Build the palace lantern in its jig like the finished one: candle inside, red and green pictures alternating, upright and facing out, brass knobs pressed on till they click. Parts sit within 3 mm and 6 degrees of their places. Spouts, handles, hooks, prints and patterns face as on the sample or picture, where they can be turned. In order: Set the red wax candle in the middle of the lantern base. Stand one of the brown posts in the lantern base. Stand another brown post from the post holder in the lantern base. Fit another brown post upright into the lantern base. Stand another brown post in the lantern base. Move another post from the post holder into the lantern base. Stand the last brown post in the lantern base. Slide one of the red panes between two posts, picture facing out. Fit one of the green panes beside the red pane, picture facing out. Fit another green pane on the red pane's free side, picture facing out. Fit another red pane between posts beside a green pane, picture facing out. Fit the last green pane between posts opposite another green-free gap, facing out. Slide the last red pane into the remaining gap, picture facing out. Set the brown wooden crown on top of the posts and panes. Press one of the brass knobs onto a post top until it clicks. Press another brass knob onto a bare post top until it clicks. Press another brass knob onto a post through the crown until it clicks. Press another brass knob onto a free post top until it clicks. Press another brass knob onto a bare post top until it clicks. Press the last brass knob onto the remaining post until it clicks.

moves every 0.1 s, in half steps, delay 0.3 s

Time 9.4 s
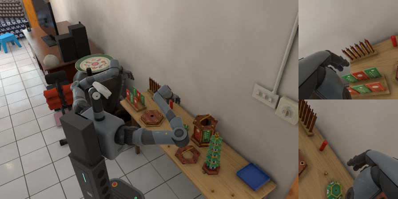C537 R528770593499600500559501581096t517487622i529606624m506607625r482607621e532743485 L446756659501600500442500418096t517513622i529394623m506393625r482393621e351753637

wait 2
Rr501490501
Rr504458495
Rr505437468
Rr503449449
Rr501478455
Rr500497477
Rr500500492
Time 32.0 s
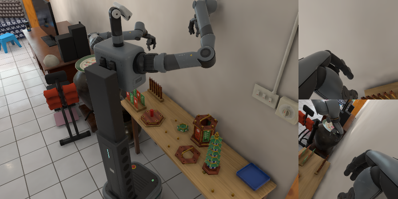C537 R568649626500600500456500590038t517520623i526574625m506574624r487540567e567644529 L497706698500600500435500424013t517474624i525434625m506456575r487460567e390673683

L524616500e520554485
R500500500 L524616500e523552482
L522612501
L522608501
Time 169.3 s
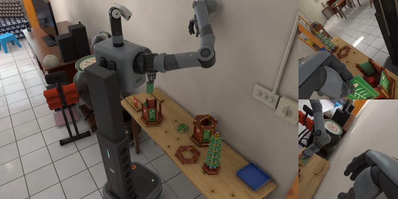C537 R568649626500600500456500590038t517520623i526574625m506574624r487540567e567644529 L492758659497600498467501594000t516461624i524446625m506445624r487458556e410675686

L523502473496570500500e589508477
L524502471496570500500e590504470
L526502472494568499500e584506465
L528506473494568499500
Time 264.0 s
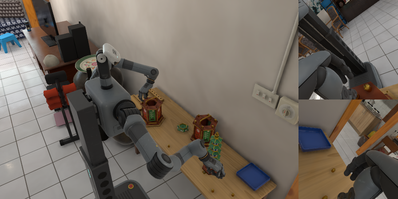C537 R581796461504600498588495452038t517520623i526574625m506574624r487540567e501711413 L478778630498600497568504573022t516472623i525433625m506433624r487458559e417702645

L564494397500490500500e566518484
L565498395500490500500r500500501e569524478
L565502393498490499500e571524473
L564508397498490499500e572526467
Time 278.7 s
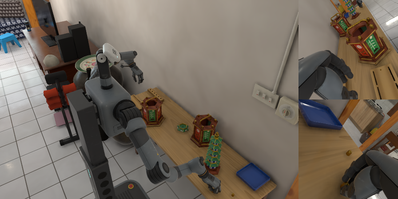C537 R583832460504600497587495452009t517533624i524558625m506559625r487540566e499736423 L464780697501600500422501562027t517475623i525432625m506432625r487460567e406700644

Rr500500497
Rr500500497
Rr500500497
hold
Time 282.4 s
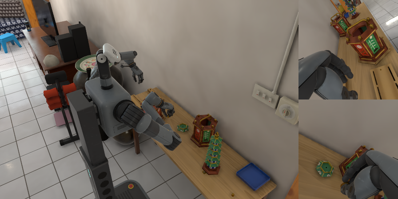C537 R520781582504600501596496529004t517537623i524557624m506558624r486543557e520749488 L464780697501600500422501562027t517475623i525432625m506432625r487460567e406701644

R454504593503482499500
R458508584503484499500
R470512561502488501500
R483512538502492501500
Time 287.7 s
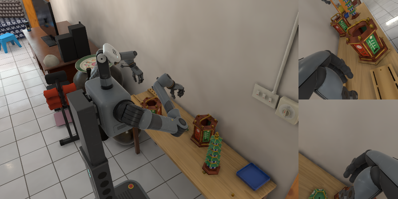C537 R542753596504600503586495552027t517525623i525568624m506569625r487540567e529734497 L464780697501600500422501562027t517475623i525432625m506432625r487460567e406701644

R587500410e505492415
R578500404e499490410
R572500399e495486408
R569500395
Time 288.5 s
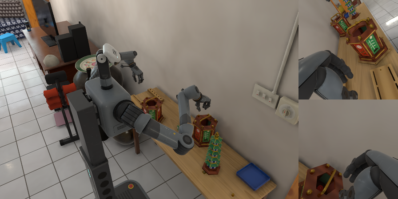C537 R579753557504600503586496552027t517525623i525569624m506569625r487540567e532730460 L464780697501600500422501562027t517475623i525432625m506432625r487460567e406701644

R565500395
R558500390e474462436
R551500387
R539500384
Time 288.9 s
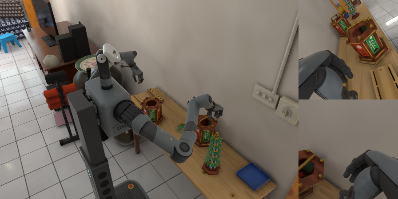C537 R592754537504600502586496552027t517525623i525569624m506569625r487540567e528725444 L464780697501600500422501562027t517475623i525432625m506432625r487460567e406701644

R530500380
R519500379497500501500
R511500378
R509500377
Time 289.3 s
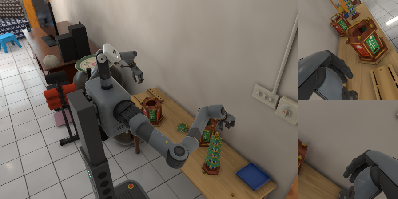C537 R604754509504600503586495551027t517525623i525569624m506569625r487540567e521717430 L464780697501600500422501562027t517475623i525432625m506432625r487460567e406701644

R509500377
R509500377
R509506379
R507532396
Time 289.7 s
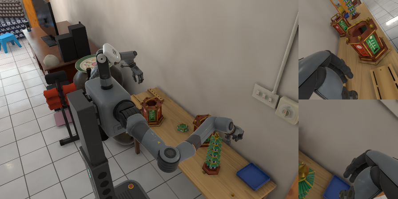C537 R607754482504600502586496551027t517525623i525569624m506569625r487540567e511708418 L464780697501600500422501562027t517475623i525432625m506432625r487460567e406701644

R506562419
R504586447
R502596470
R503596484
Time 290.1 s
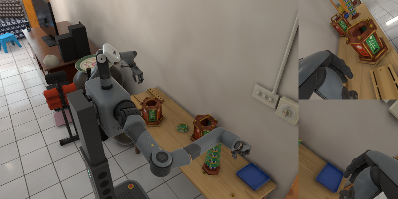C537 R608758458503600503586496551027t517525623i525569624m506569625r487540567e503707413 L464780697501600500422501562027t517475623i525432625m506432625r487460567e406701644

R501594487
R500592491
R499584493
R500550496
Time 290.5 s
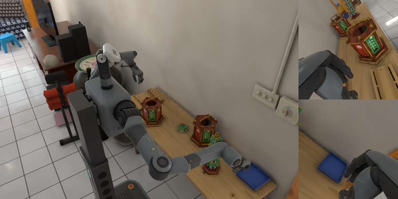C537 R609776452503600503586496551027t517525623i525569624m506569625r487540567e502715414 L464780697501600500422501562027t517475623i525432625m506432625r487460567e406701644

R501516498
R500500500
hold
R500504500
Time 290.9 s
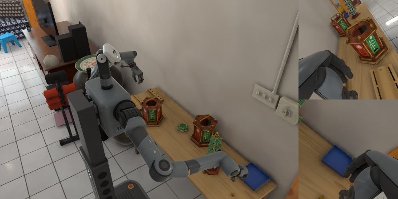C537 R609793451503600502586496552027t517525623i525569624m506569625r487540567e502724417 L464780697501600500422501562027t517475623i525432625m506432625r487460567e406701644

R501534498
R502568496
R500584496
R502582496
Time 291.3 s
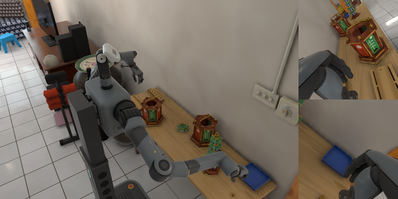C537 R609794451503600502586496552027t517525623i525569624m506569625r487540567e502724418 L464780697501600500422501562027t517475623i525432625m506432625r487460567e406701644

R502578496
R499574497
R498558499
R501540498
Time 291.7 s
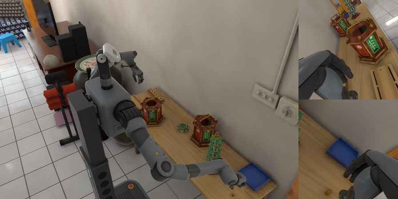C537 R609812450503600502586496552027t517525623i525569624m506569625r487540567e504732423 L464780697501600500422501562027t517475623i525432625m506432625r487460567e406701644

R501520498
hold
hold
hold
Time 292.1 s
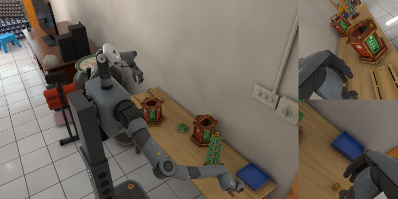C537 R609822450503600502585496552027t517525623i525569624m506569625r487540567e506738430 L464780697501600500422501562027t517475623i525432625m506432625r487460567e406701644

hold
R502508505
R504520511
R503532512
R505538509
R502534505
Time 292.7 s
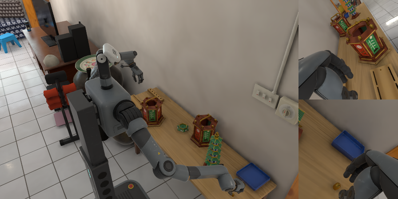C537 R609824450503600502585496552027t517525623i525569624m506569625r487540567e507739431 L464780697501600500422501562027t517475623i525432625m506432625r487460567e406701644

R502522501
hold
R498502499
R498500499
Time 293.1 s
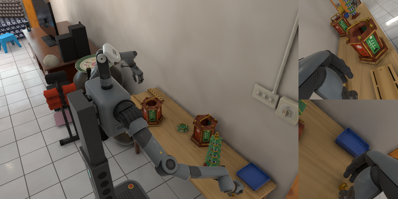C537 R609831453503600502585496552027t517525623i525569624m506569625r487540567e510742437 L464780697501600500422501562027t517475623i525432625m506432625r487460567e406701644

hold
hold
hold
Rt500504500i500497500m500495500
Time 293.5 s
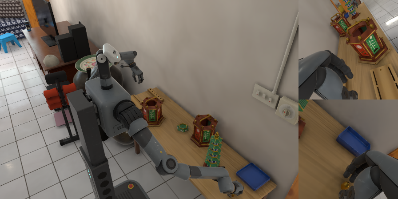C537 R609832453503600502585496552027t517525623i525569624m506569625r487540567e510742438 L464780697501600500422501562027t517475623i525432625m506432625r487460567e406701644

hold
Rt500504500i500497500m500495500
Rt500503500i500497500m500495500
Rt500503500i500497500m500495500
Rt500503500i500497500m500495500
Rt500503500i500497500m500495500
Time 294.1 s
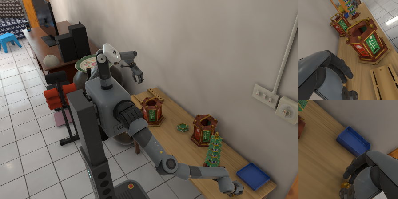C537 R609832453503600502585496552018t517529623i525565624m506563625r487540567e510742438 L464780697501600500422501562027t517475623i525432625m506432625r487460567e406701644

Rt500503501i500497501m500495500
Rt500499500i500496500m500500499
Ri500495500
Ri499494500
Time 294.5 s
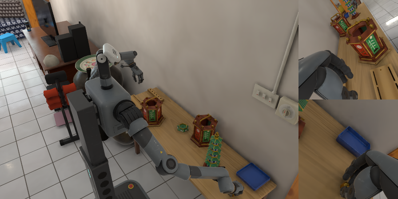C537 R609832453503600502585496552011t517532623i525562624m506558625r487540567e510742438 L464780697501600500422501562027t517475623i525432625m506432625r487460567e406701644

hold
Rt500504499i500499499m500499500
Rt501510498i500498498m500497499r500500498
Rr500500497
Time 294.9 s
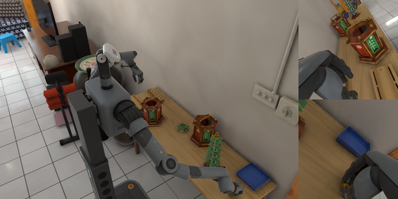C537 R609832453503600502585496552010t517531623i524557625m506558624r487540567e510742437 L464780697501600500422501562027t517475623i525432625m506432625r487460567e406701644

Rt501509498i500497499m500496499
Rt501509497i500495498m500495498r500500497
Rt501511496i500494498m500494497r500500497
Rr500500497
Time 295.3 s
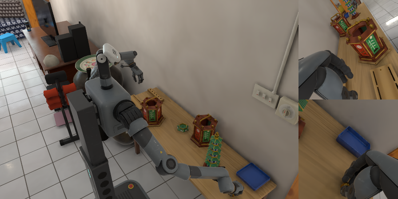C537 R609832453503600502585496552007t517534623i524557624m506558624r487540565e510742437 L464780697501600500422501562027t517475623i525432625m506432625r487460567e406701644

Rt501511497i500494498m500493497r500500497
hold
R500490500r500501497
R500472500
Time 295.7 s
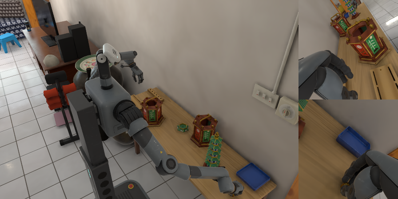C537 R609832453503600502585496552005t517535623i524556624m506557624r487540561e510742437 L464780697501600500422501562027t517475623i525432625m506432625r487460567e406701644

R500444500
R498418504r500501499
R498402505e481452445
R499396508t501514495r500501499e485448450
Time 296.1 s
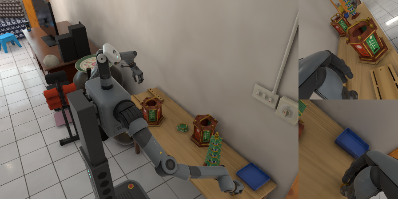C537 R609829453503600502585496552005t517535623i524556624m506557624r487541558e509741435 L464780697501600500422501562027t517475623i525432625m506432625r487460567e406701644

R500398511t501516495i499493498m500492496e488450458
R500398515t501517494m500491496e492450464
R498396519502498501500i499492497m500490495
R498396523t502516494
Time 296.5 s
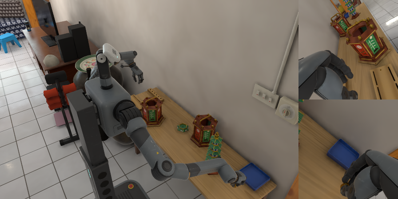C537 R609807453503600502586496551005t517535623i524556624m506557624r486542557e505732424 L464780697501600500422501562027t517475623i525432625m506432625r487460567e406700644

R498396528
R500396535500498500500
R498398548
R498404558500498500500t501510496i500496498m500493496
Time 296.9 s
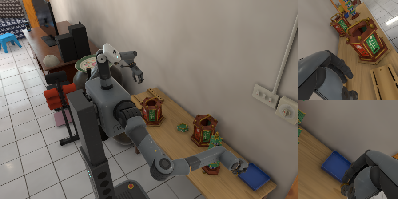C537 R609787457503600502585496552004t517535623i524555624m506557624r486543556e503722417 L464780697501600500422501562027t517475623i525432625m506432625r487460567e406701644

R498416574500498500500t501511496i500495498m500492496
R497430591500496500500t502514496i500494498m500491496
R495450608502496501500t502511497i500496499m500493497
R496474617502496501500t502513496i500495498m500492496
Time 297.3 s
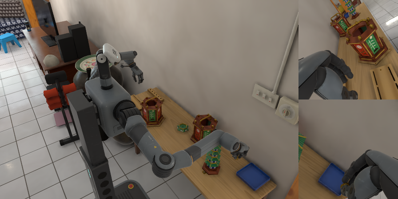C537 R609765466504600502585496553004t517535623i524555624m506557624r486543556e505713415 L464780697501600500422501562027t517475623i525432625m506432625r487460567e406701644

R493490622502496501500t501511496i500495498m500493496
R490498625500496500500
R484500624500496500500
R477500624503496499500
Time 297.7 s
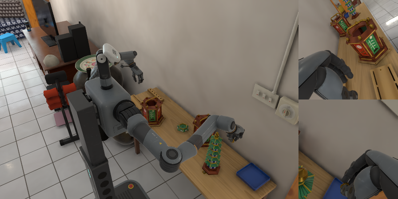C537 R608754492503600502583496555005t517535623i524555624m506557624r486543556e513712421 L464780697501600500422501562027t517475623i525432625m506432625r487460567e406701644

R472498621503496499500t501513496m500492496
R466500620501494498500t501511497i500496499
R462500619
R456500616502496501500m500493496
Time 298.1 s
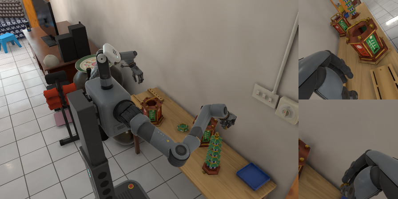C537 R604754519503600503582496558005t517535623i524555624m506557624r486543556e523719433 L464780697501600500422501562027t517475623i525432625m506432625r487460567e406701644

R451498614502496501500t501513496i500495498m500492496
R445500613502496501500t501515495i500494498m500491496
R441500612501496498500t501511496i500496498m500493496e518512576
R439498611501494498500t501513496i500495498m500492496
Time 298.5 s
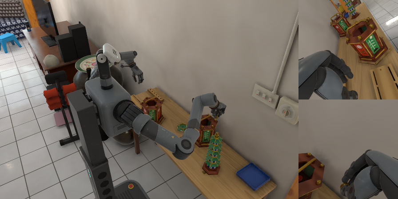C537 R596754545503600503579496561005t517535623i524556624m506557624r486543556e530725449 L464780697501600500422501562027t517475623i525432625m506432625r487460567e406701644

R436498607t501512496
R434500604502496501500t501514495m500491495
R430500602502496501500t501512496m500492496
R424500600502496501500t501511496i500496498
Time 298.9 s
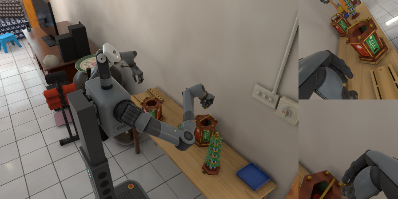C537 R583753569504600503577495563005t517535623i524556624m506557624r486543556e534728466 L464780697501600500422501562027t517475623i525432625m506432625r487460567e406700644

R417498596500494500500i500496499e494500583
R414498593e491494579
R410498587500496500500i500495499
R406500583502496501500
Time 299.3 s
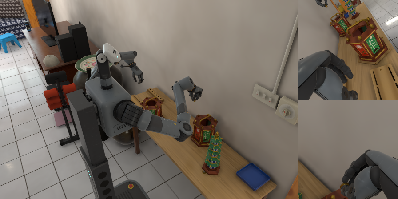C537 R567753592503600503575496566005t517535623i524556624m506557624r486543556e534731484 L464780697501600500422501562027t517475623i525432625m506432625r487460567e406700644

R401502578502494501500t501511497
R399500573i500496498
R400506567500496500500
R403516564500496500500e463494562
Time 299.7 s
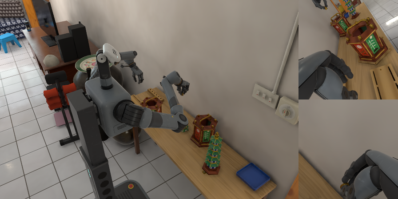C537 R547753610503600503573496568005t517535623i524556624m506557624r486543556e531730501 L464780697501600500422501562027t517475623i525432625m506432625r487460567e406700644

R410530558500496500500t501513495i500495498m500491495e462496555
R420544552502496501500t501512496i500496499m500492496e459504547
R435558543
R450570532502498501500
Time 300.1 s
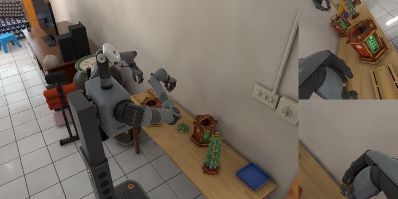C537 R526756625504600503571496570005t517535623i524556624m506557624r486543556e523730516 L464780697501600500422501562027t517475623i525432625m506432625r487460567e406700644

R464578521t501513496i500494498m500491495
R476580513500498500500t501515495i500493498m500490495e476514509
R486562507t502516494i499493497m500489494e491504505
R497528503
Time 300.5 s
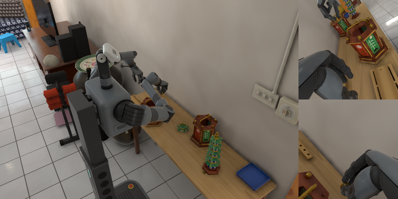C537 R512769634503600503570496571005t517535623i524556624m506557624r486543556e514732524 L464780697501600500422501562027t517475623i525432625m506432625r487460567e406700644

R500506500
Rt501510497i500497499m500492496
hold
hold
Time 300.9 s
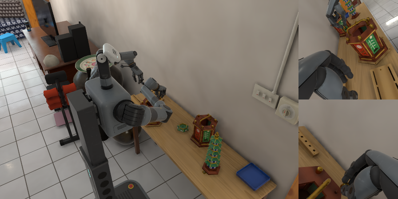C537 R510780635504600503569495572004t517536623i524555624m506557624r486543556e511733526 L464780697501600500422501562027t517475623i525432625m506432625r487460567e406701644

R498514499e504494500
R498528499e507488503
R500520500e505492502
hold
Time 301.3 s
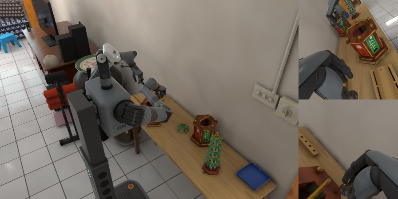C537 R510780635503600503569495572005t517535623i524556624m506557624r486543556e511733526 L464780697501600500422501562027t517475623i525432625m506432625r487460567e406701644

hold
hold
hold
R503508499
R504516500
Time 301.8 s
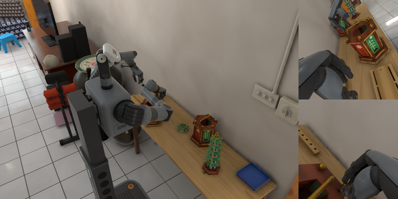C537 R510784635504600503569495572005t517535623i524556624m506557624r486543556e512732526 L464780697501600500422501562027t517475623i525432625m506432625r487460567e406701644

R503520499
R503520499
R500516500e499498502
R500512500e504492502
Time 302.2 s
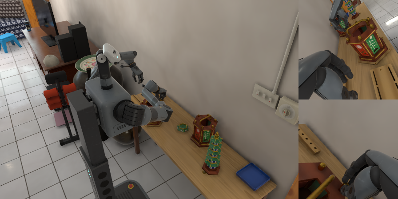C537 R511786635503600503569495572005t517535623i524556624m506557624r486543556e511732526 L464780697501600500422501562027t517475623i525432625m506432625r487460567e406701644

Re504494502
R501504498t500512496m500491495
Rt500514495i500495498
Rt501516494i500494498m500489494
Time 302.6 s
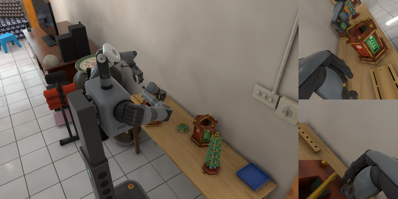C537 R511788635504600503569495572005t517535623i524556624m506556624r486543556e511732526 L464780697501600500422501562027t517475623i525432625m506432625r487460567e406700644

Rt502521492i499492497m500487493
R501508498t504532484i499486494m500481489r500500501
R501514498t505536481i499484492m500479487
R499522497i499483492e500500500
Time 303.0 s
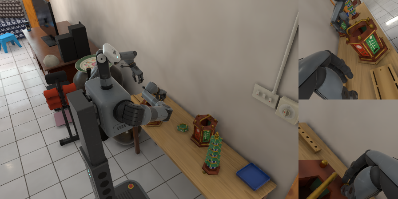C537 R511788635504600503569495572004t517535623i524555624m506557624r486543556e511732526 L464780697501600500422501562027t517475623i525432625m506432625r487460567e406701644

R500530496m500478486r500500499e502498501
R502534496t505536481i499482492m500481490e502498501
R503536497e499500502
R503536497
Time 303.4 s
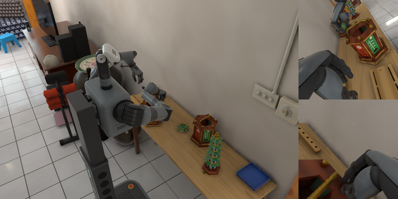C537 R510789635504600504569494572002t517537622i524555624m506557624r486543557e511732527 L464779696501600500422501562027t517475623i525432625m506432625r487460567e406701644

hold
hold
R503518497t503519492i499490496m500490495
R503504497t501500500i500499500m500499500
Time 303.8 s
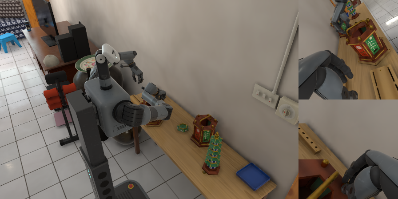C537 R510789635505600505569493572002t517537622i524555624m506557624r486543556e512730527 L464779696501600500422501562027t517475623i525432625m506432625r487460567e406701644

R505502498t500499500i500501500m500501500
R503500499t500499500i500502500m500502500
R502488496t500499500i500503500m500503500
R501472498t500499499i500503500m500503500
R500450500t500492500i501510500m500508500r500499504
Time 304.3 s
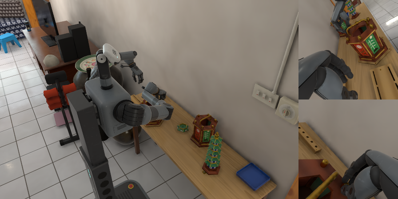C537 R511789635504600503569495572005t517535623i524556624m506558624r486543556e513730527 L464780697501600500422501562027t517475623i525432625m506432625r487460567e406701644

R501436498t500486501i501515500m500513500r500499505e520472500
R501428494t500487501i501514500m500513500r500500506
R496426485t500491501r500499506
R489436460
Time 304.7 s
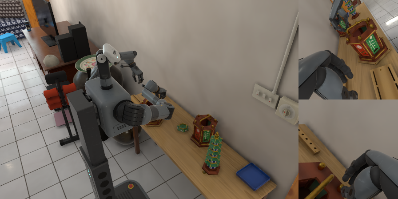C537 R511783635504600503569495572013t517532622i525561624m506562624r487542557e515728526 L464780697501600500422501562027t517475623i525432625m506432625r487460567e406701644

R483448435r500499503
R479464414r500499502
R476476402e539512437
R473484398r500500501e534512434
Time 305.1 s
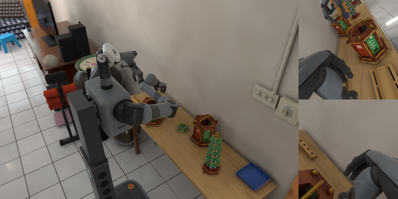C537 R509768631504600503569495572039t517519624i526574624m506575624r487541565e520724524 L464780697501600500422501562027t517475623i525432625m506432625r487460567e406700644

R473488400e526514437
R477492419e518512451
R483496444e511508466
R493498473
